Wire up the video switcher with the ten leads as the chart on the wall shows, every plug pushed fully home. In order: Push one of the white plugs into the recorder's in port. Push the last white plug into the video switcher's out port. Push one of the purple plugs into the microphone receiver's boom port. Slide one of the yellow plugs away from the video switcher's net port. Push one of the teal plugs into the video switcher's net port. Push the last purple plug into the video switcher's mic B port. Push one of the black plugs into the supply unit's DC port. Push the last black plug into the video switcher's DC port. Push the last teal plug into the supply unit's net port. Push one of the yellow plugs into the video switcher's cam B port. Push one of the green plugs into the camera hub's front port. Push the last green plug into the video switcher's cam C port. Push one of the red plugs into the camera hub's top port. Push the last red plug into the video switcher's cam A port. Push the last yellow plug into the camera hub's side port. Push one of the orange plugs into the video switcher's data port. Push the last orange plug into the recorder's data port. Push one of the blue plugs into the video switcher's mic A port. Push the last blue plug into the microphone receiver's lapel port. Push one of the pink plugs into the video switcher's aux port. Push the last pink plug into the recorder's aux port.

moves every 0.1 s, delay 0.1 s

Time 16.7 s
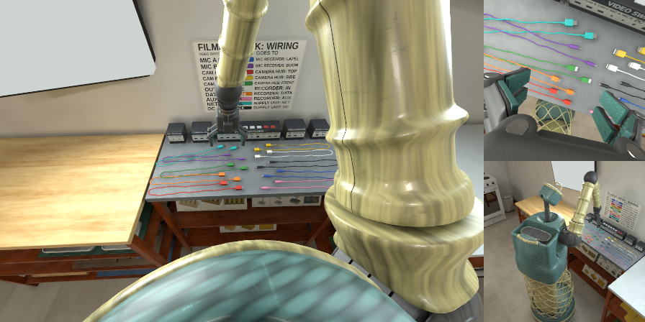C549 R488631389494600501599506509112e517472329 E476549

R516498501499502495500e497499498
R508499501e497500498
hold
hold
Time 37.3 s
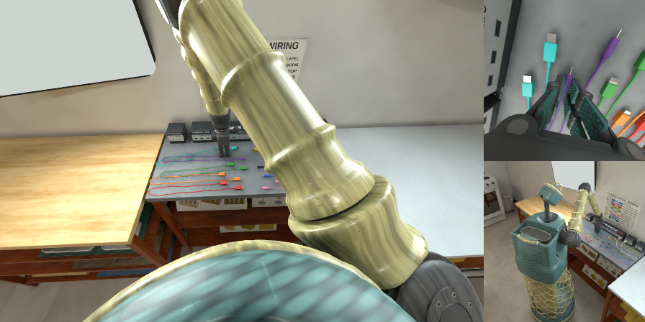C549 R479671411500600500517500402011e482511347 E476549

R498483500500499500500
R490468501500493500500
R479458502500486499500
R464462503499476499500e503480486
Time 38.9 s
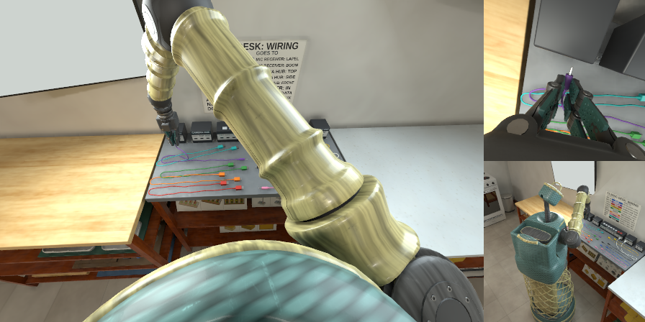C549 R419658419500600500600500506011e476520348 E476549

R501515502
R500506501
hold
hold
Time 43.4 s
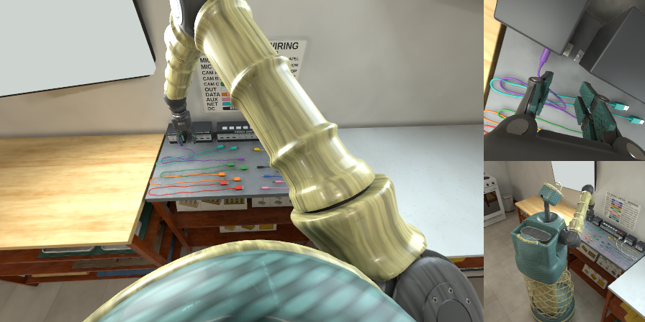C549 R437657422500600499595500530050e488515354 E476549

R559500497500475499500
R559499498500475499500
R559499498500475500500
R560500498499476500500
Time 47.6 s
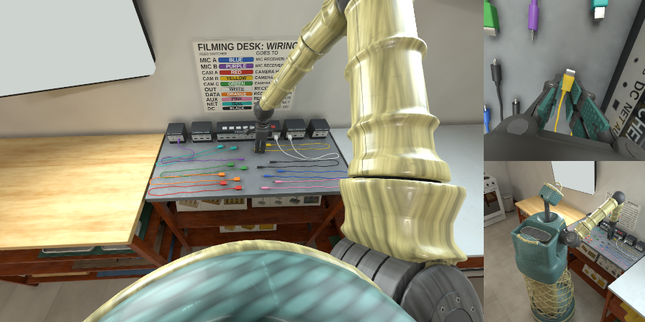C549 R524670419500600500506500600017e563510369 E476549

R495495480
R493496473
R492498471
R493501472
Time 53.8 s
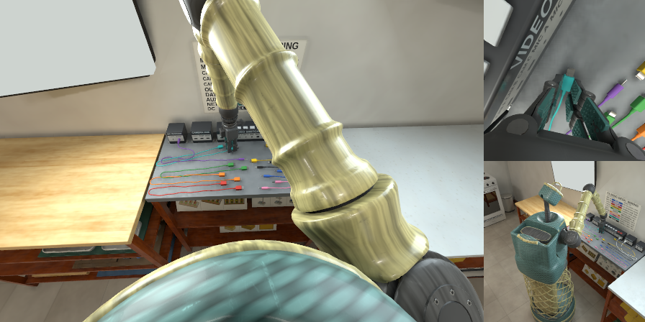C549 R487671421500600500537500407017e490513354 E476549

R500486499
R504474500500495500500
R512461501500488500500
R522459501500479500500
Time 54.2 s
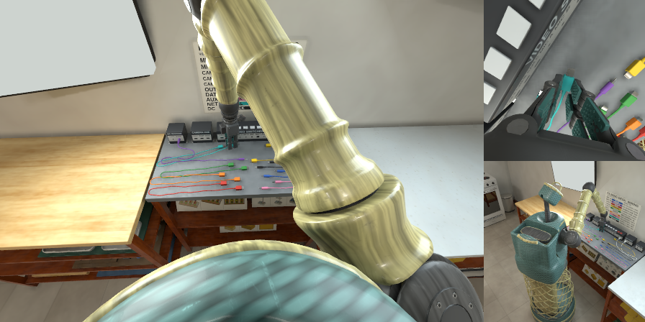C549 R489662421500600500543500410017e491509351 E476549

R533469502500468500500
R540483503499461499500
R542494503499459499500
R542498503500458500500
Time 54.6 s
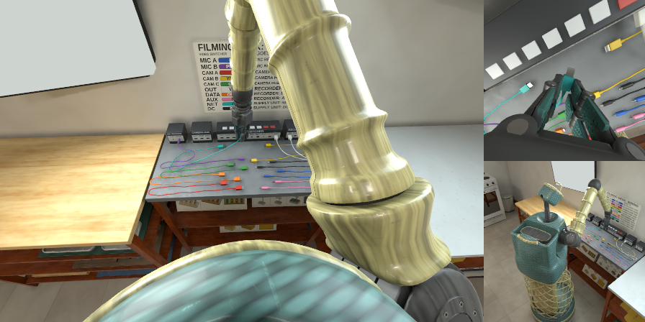C549 R504651422500600500581500442017e508496351 E476549

R541499502500459500500
R536502503500465499500
R526507504500474499500
R516516504500484500500
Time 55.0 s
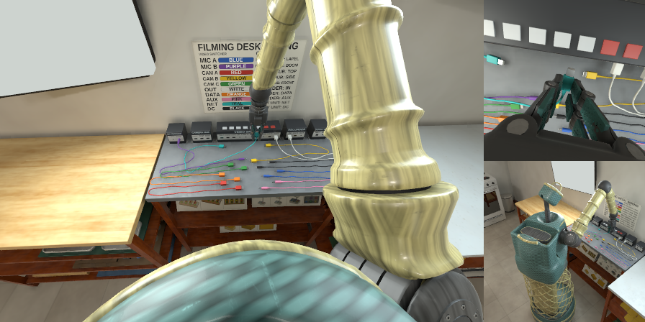C549 R520651424500600500600500495017e532494357 E476549

R507525504500493500500
R501526504
R499520503
R499511502
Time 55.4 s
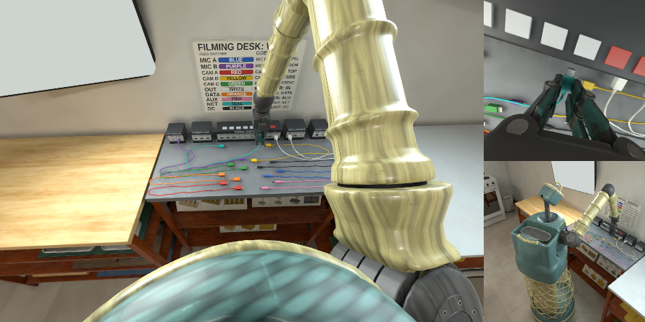C549 R524661425500600500600500505017e537501363 E476549

hold
R499500501
hold
hold
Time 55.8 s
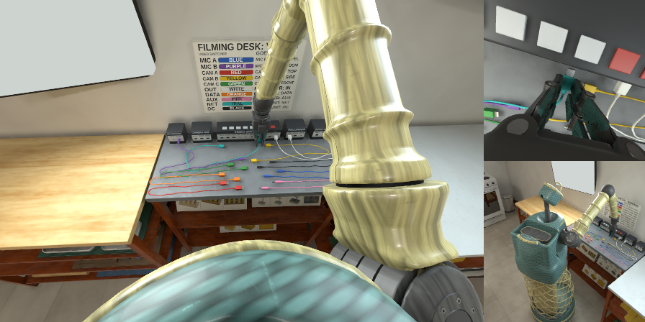C549 R523663426500600500600500505017e537503365 E476549

hold
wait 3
R499499501
R499499503
R499500504
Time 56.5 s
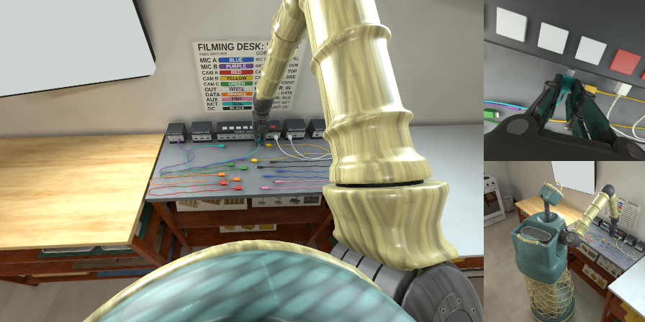C549 R523663427500600500600500505017e537503364 E476549

R499500505
R499500506
R500500506
R500499507
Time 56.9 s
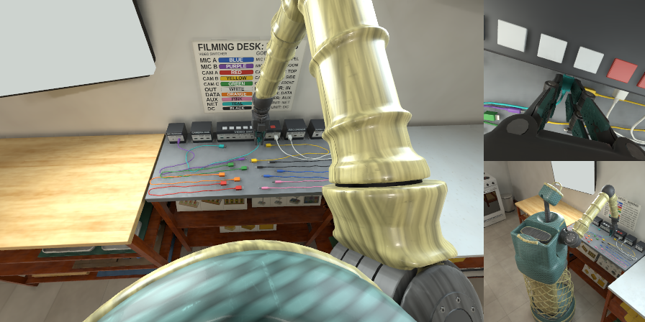C549 R523664429500600500600500505017e537505365 E476549

R499499508
R499499508500500500500
R499499509499500500500
R499499509
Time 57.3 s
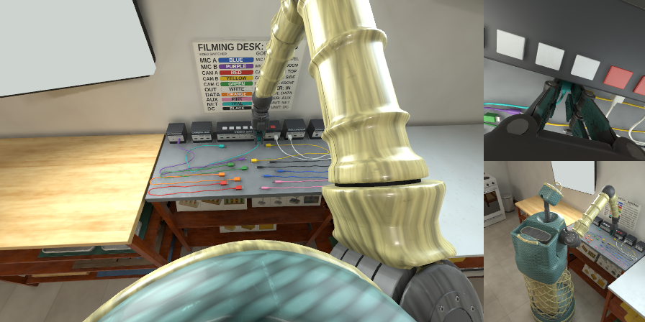C549 R523663431500600498600500505017e537506367 E476549

hold
R500500503
R500500501502499500500
R500500500
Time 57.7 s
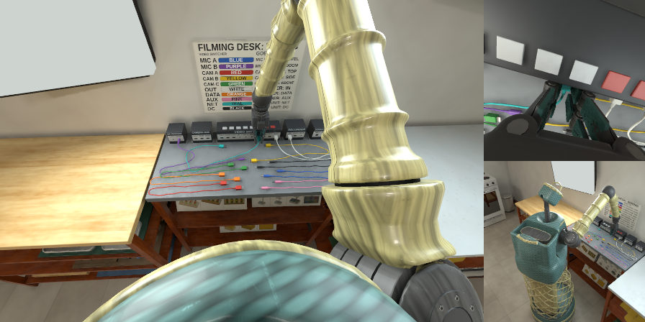C549 R523663432500600497600500505017e537507367 E476549

R500499499501500500500
hold
hold
R499499499500500500510
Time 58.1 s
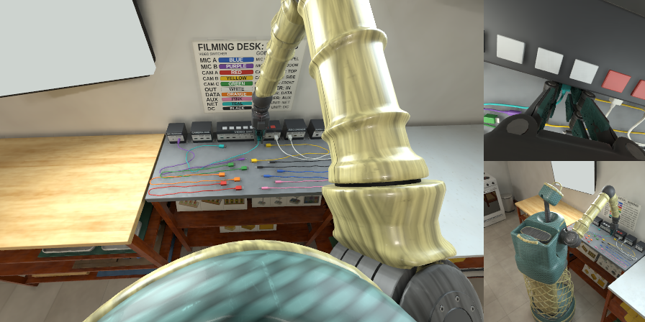C549 R523663431500600499600500505017e537506366 E476549

R499499499500500500506
hold
hold
R500496500
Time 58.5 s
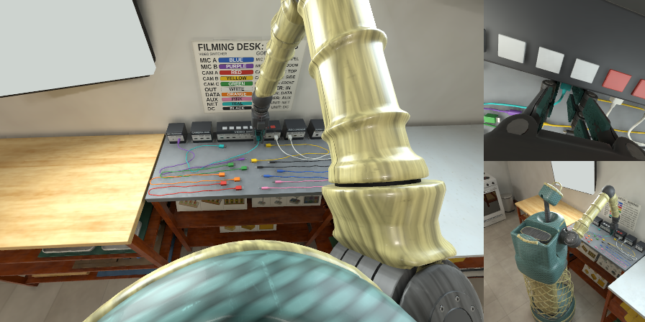C549 R523663431500600499600500505023e537506366 E476549

R500490499
R498487495500503500500
R495487488500509500500
R489491481500519500527
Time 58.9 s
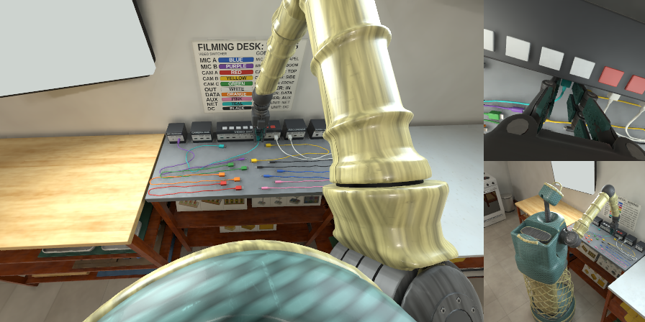C549 R522660430500600499600500504023e537503364 E476549

R482495475500530500500
R478499472500537500500
R476500473500541499500
R476500475500543500500
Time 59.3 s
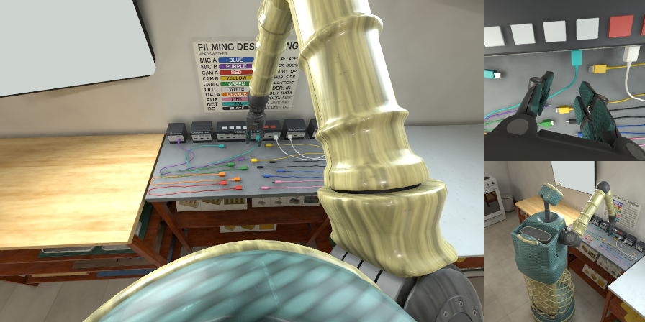C549 R516658420499600500593500463050e524497358 E476549

R476499477500542500500
R476499478500542500500e458498480
R475500479500542500500e459500479
R478500483500536500500
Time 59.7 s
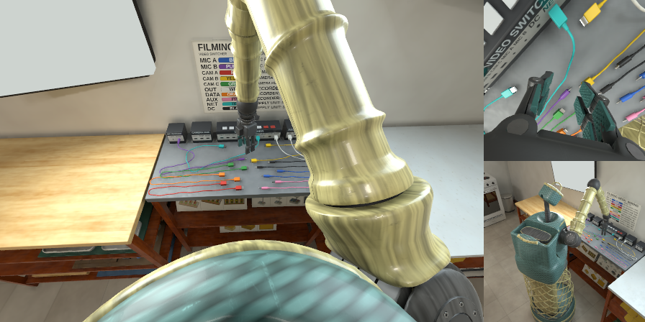C549 R505657410500600500550500413050e504496349 E476549

R483500487500527500500
R490500492500517500500
R497502497499508500500
hold
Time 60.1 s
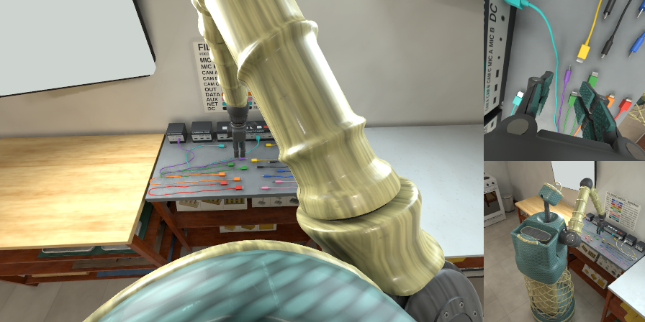C549 R498657404500600501509501400050e491497342 E476549

R500501500
hold
hold
hold
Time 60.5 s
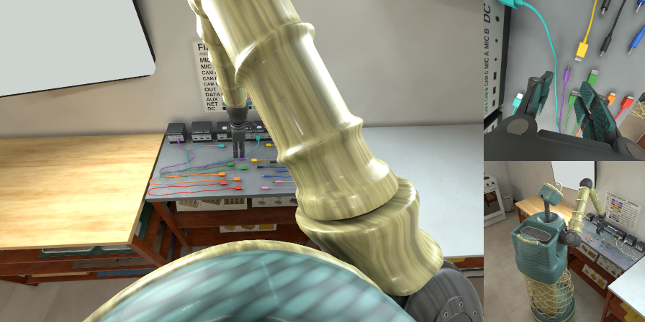C549 R497658404500600500507500400050e491497342 E476549

R500500500501500500472
hold
hold
hold
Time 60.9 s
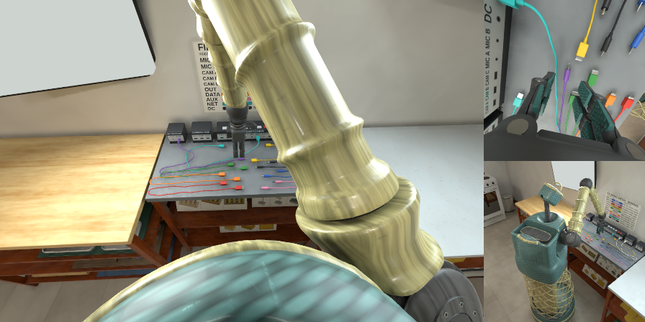C549 R497658404500600501507501400034e491497342 E476549

hold
hold
R500505500
R500515500
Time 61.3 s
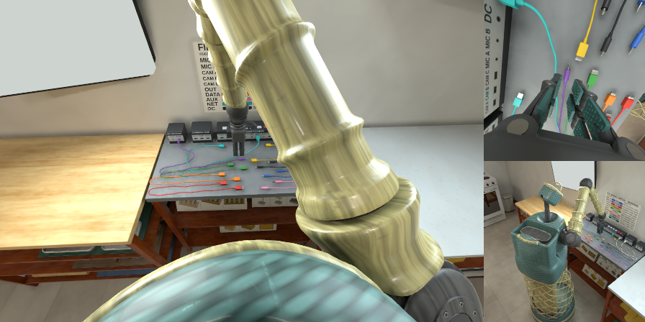C549 R497658404500600501507501400022e491497342 E476549

R499523500499499500500
R499527500
R499522499
R499512499
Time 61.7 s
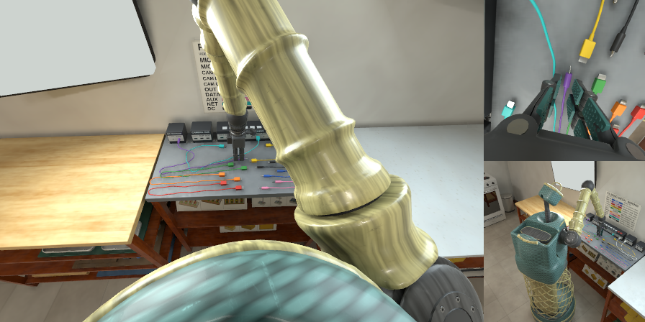C549 R497668403500600499508499400022e491503347 E476549

hold
R500501499
R500501499501500500478
hold
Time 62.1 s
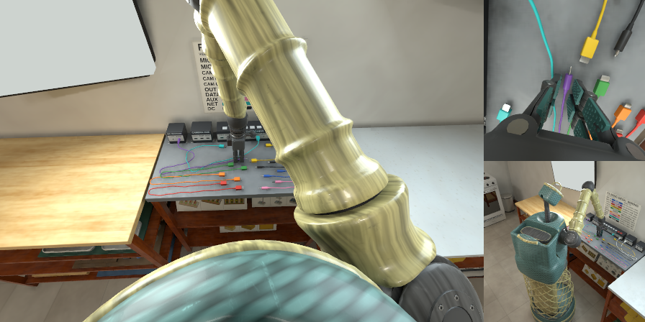C549 R497670404500600500508500400022e491505349 E476549

hold
hold
R500500500
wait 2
R500492500
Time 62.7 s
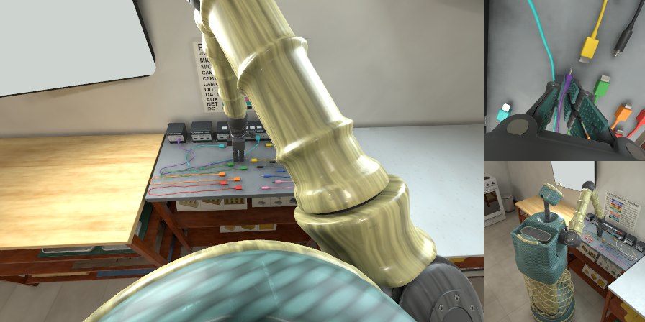C549 R497670403500600501508501400011e491505349 E476549

R500481500499499500500
R501467503500492500500
R503458507500484500500
R506463511499474500500
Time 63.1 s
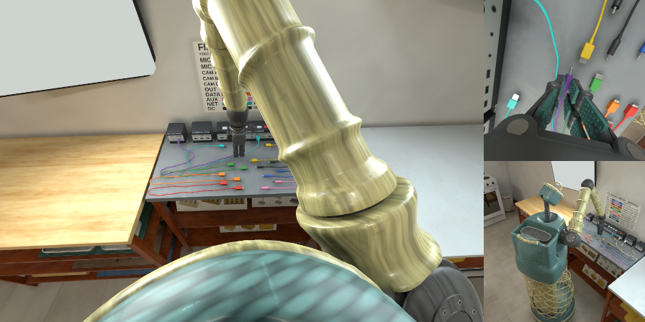C549 R498660404500600501517501401011e492500345 E476549

R509475515499465500500
R510488518500459500500
R510497518500458500500
R510500518500458499500
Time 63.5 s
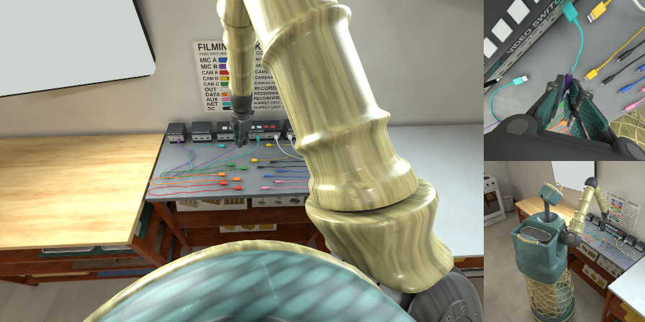C549 R501650411500600500566500425011e504491345 E476549

R509500518500459499500
R509500517501460500500
R509501516500461500500
R507504514500470500500
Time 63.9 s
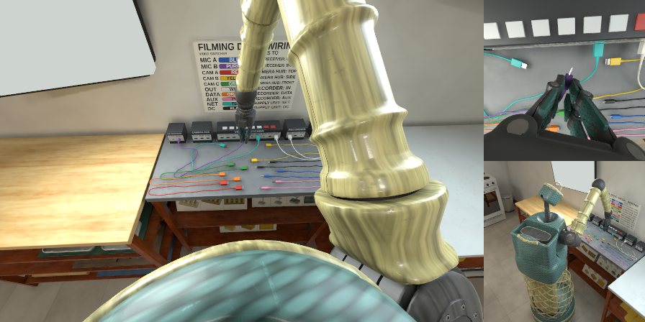C549 R506650419500600500598500479011e519493352 E476549

R504510511500480500500
R501520508501489500500
R500528505
R500524504
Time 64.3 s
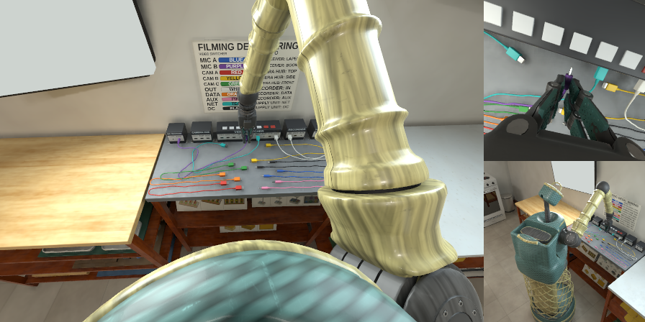C549 R507657424500600500600500506011e526498359 E476549

R500516503
R500507500
R500501500500500500500
hold
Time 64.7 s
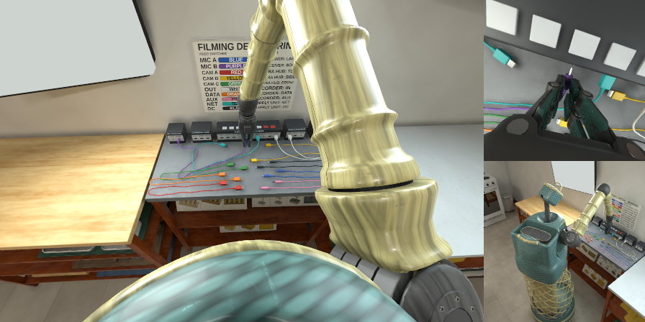C549 R507663425500600500600500505011e525504363 E476549

hold
hold
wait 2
R499500501
R499500503
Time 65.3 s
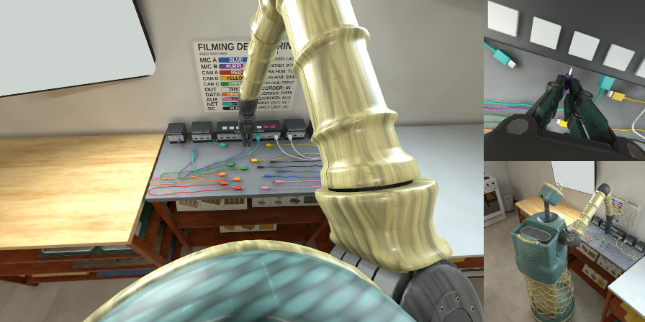C549 R507663425500600500600500505011e525504363 E476549

R499500504
R499500505
R500500506
R500500506
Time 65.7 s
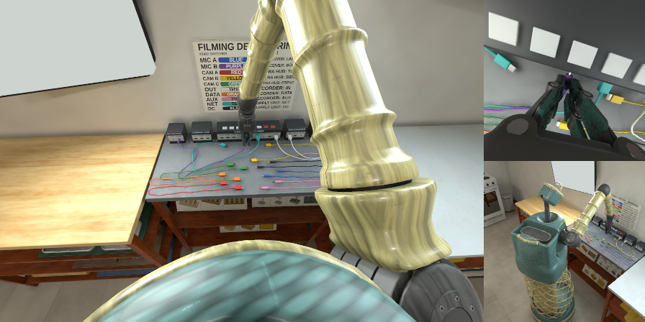C549 R507663427500600500600500505011e525505363 E476549

R499500507
R499500508
R499499508499499500500
R499499509498499500500
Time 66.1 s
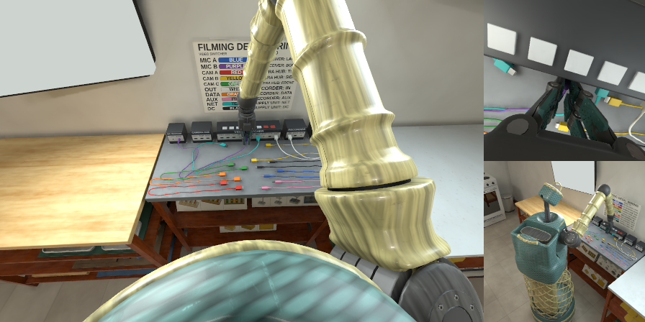C549 R507663429500600499600500505011e526506365 E476549

R499499509499500500500
hold
R499500503
R499500501502500501500
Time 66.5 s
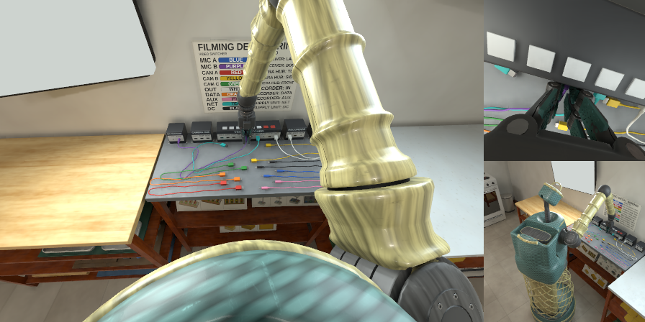C549 R507663431501600496600500505011e526508366 E476549

R500500500
R500500498
R499500498501500500500
hold
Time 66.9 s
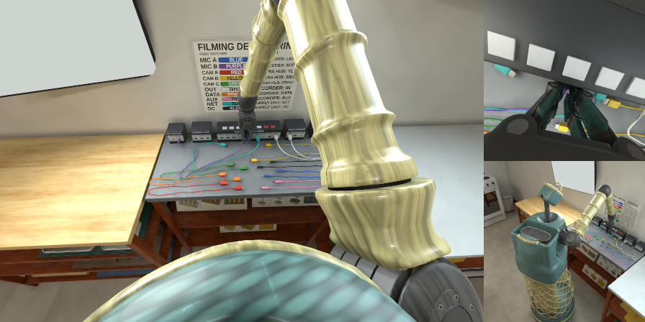C549 R507663430500600498600500505011e527507365 E476549

hold
R499499499500499500510
R499500499500499500506
hold
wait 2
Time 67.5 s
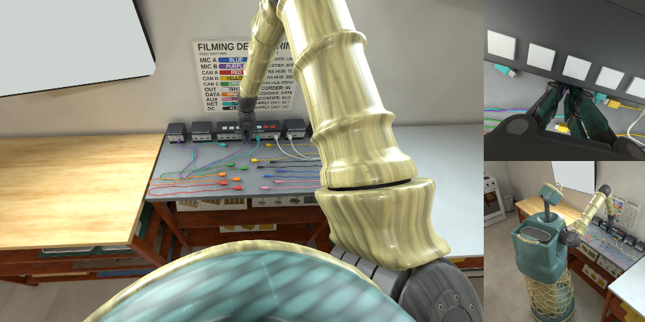C549 R507663430500600499600500505011e526507365 E476549

R500499499
hold
R500493500
R501488498500499500500
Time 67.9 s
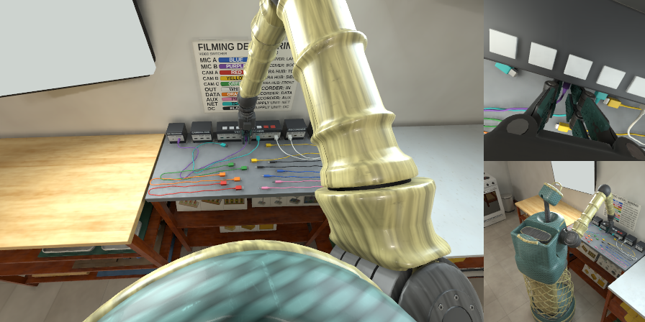C549 R507663430500600499600500506017e526507365 E476549

R505486492500494500500
R511488485500487500533
R520493478500476500500
R528498473500465500500
